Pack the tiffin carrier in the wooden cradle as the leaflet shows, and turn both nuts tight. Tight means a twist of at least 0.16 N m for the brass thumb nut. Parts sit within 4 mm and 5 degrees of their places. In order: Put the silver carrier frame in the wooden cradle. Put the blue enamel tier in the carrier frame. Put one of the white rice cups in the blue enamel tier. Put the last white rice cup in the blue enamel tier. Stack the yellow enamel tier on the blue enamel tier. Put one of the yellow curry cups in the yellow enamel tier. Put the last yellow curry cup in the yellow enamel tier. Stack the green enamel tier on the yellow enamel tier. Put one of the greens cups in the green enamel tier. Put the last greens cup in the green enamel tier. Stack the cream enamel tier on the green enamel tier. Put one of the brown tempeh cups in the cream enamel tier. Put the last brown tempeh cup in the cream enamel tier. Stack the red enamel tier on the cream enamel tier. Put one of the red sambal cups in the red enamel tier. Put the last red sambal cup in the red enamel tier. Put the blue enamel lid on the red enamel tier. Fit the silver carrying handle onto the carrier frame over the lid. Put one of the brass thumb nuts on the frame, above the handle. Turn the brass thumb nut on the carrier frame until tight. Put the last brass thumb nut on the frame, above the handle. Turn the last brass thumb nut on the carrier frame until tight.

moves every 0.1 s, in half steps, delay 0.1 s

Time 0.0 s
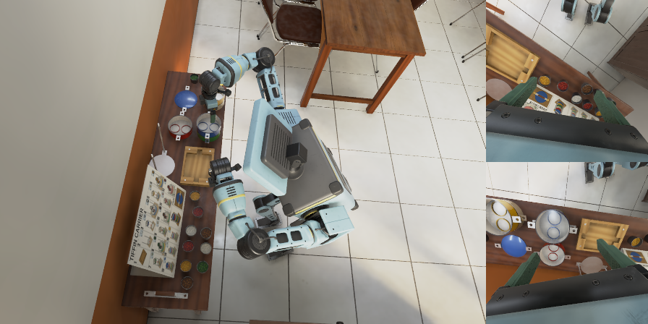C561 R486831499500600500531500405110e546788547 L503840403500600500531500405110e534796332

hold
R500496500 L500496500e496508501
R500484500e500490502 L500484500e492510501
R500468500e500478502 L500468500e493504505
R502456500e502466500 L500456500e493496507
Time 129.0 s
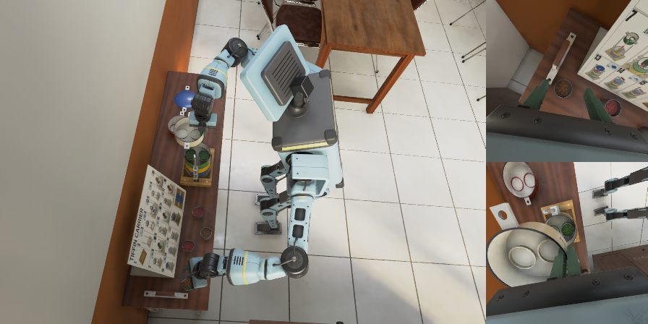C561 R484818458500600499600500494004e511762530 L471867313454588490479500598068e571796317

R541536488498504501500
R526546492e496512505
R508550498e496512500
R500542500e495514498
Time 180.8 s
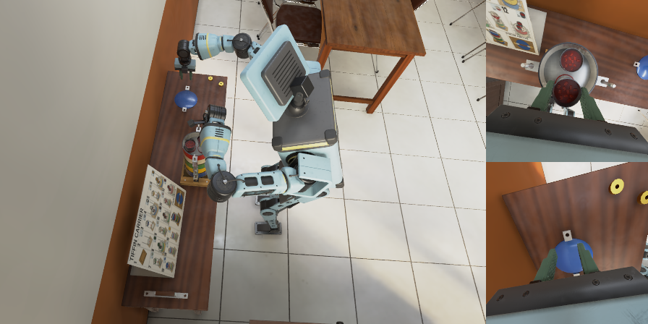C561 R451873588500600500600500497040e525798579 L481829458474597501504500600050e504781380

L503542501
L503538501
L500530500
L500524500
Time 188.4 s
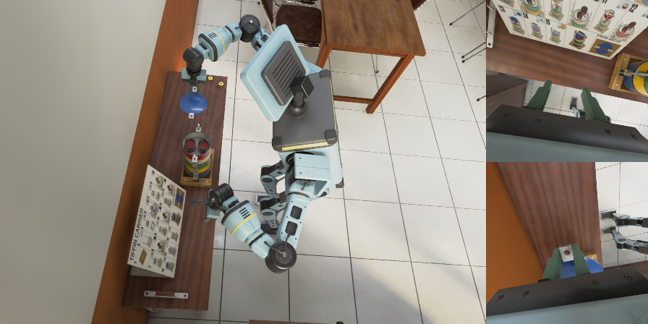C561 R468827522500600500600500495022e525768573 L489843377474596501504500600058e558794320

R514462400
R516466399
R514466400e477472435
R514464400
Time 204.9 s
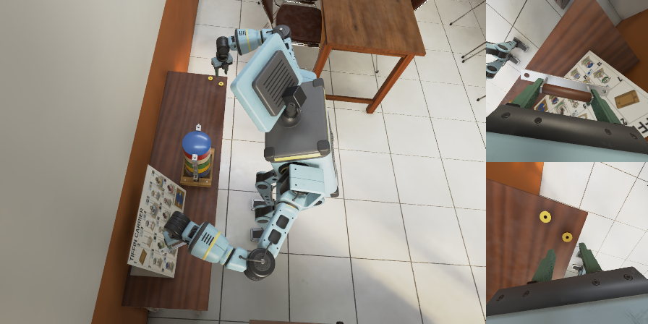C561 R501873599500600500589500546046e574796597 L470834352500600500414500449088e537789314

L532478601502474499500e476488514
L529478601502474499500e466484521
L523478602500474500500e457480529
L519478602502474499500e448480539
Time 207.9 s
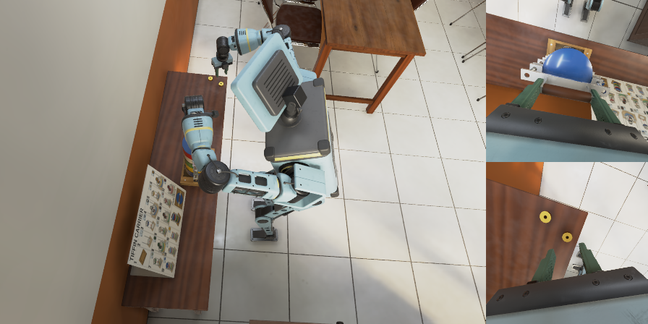C561 R501874599500600500589499546046e574795597 L475819458500600500495500400088e496768383

L503522501e495516496
L500514500e499508498
L500514500e499504498
hold
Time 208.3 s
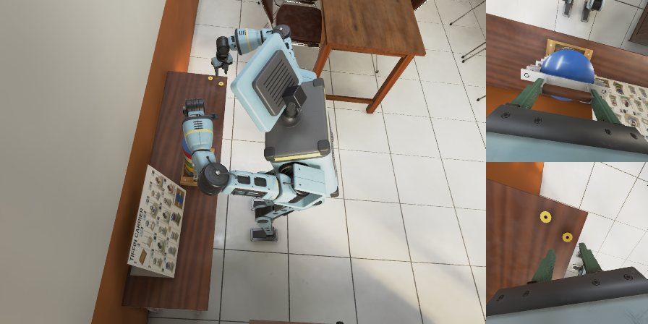C561 R501873599500600500589500546046e574796597 L475822458500600500495500400088e496771382

hold
hold
hold
L500508500
L500514500
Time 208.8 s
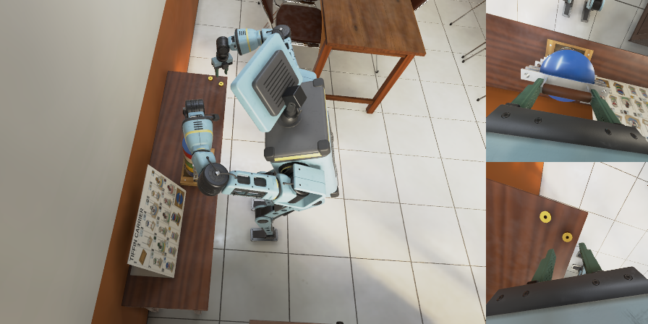C561 R501873599500600500589500546046e574796597 L475823458500600500495500400088e495771382

L500516500
L500514500
hold
hold
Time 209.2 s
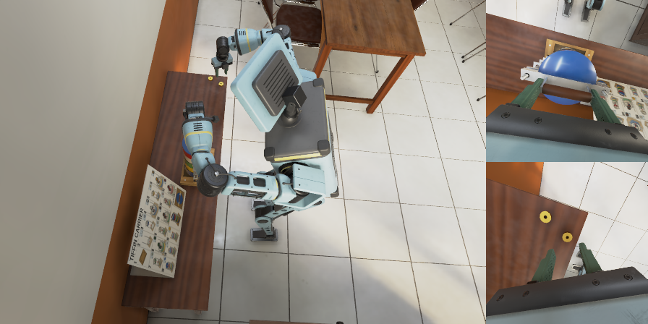C561 R501873599500600500589500546046e574796597 L476825458500600500495500400088e495773382

hold
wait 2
L500506500500500500512
hold
hold
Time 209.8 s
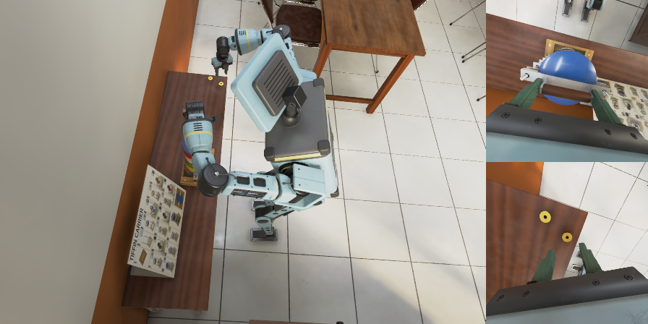C561 R501873599500600500589500546046e574796597 L476826458501600500495500400100e495773382

hold
R500510500 L500480500
R500528500 L500448500
R500546500 L502434492
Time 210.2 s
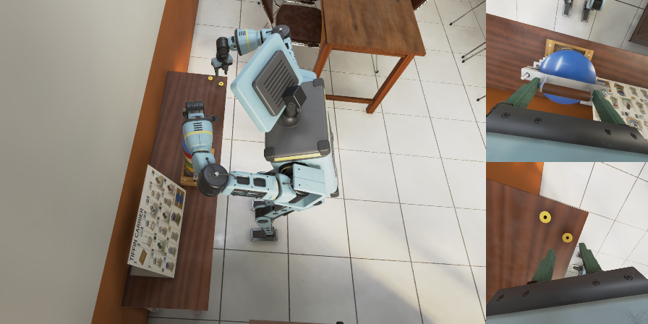C561 R500876599500600500589500546046e573796597 L475821458500600500495500400100e496771382

R500558500 L507448475
R499556498 L510472448e513480449
R499540498 L515498420
R501522497 L519510404
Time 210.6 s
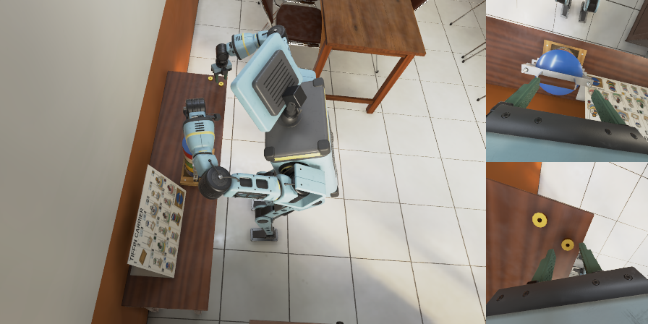C561 R500888599501600500589499546046e568797596 L478814444500600500495500400100e498767372

R502508499 L521516399502500499500
L522518400
L522518400e536518406
R500500500 L520518401e544514408
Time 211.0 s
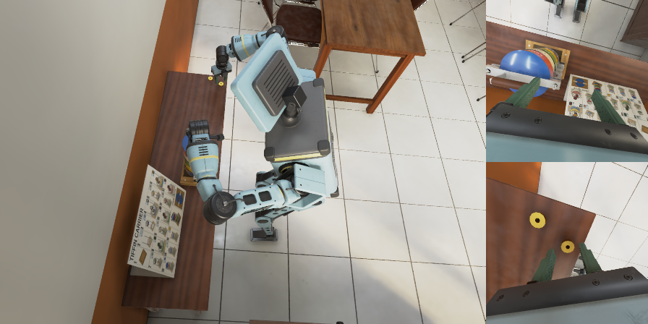C561 R501888599500600500589500546046e568797596 L482818422500600501495501400100e504771350

L520518401
L522518400
L522516400
L520518401
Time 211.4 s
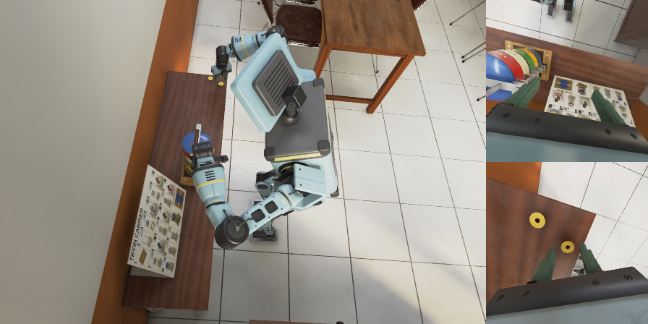C561 R501888599500600500589500546046e568797596 L487822401500600501495501400100e516776331

L520518401
L520520406e572524436
L519524411e571522446
L514530432e556522461
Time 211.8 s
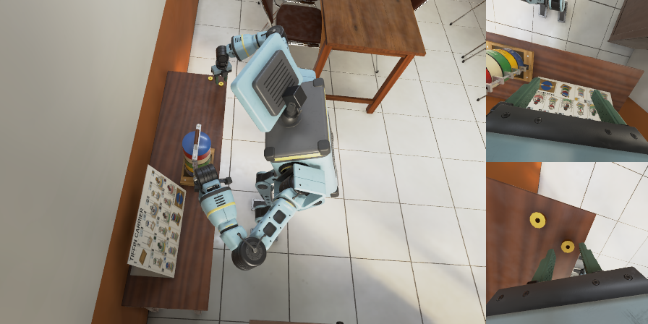C561 R501888599500600500589500546046e568797596 L490826383500600501495501400100e532782317

L508532461
L503524485
R498500501498498501500 L500512496
hold
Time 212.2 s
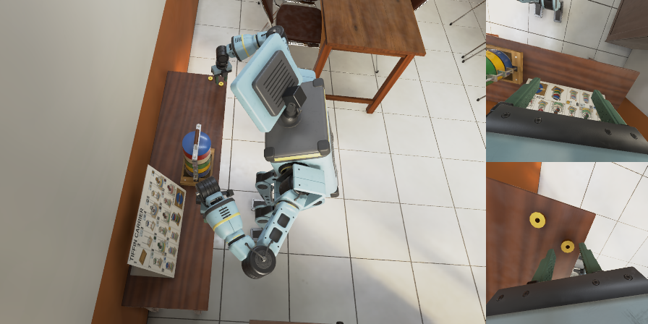C561 R500888599500600500589500546046e568797596 L491831377500600501495501400100e537785314

R500500500500500500500
hold
hold
R502518499
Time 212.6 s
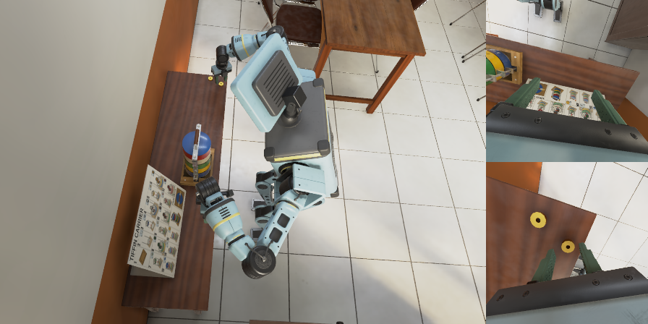C561 R500889599500600500589500547046e568797596 L491831377500600501495501400100e537785314

R504534500
R504538500500502500500
R502528499
R502516499
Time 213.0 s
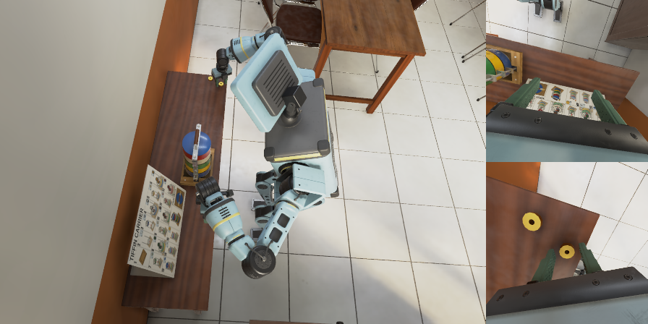C561 R501895599500600500589500546046e566798596 L491831377500600501495501400100e537785314

hold
hold
hold
R500500500500500500472
hold
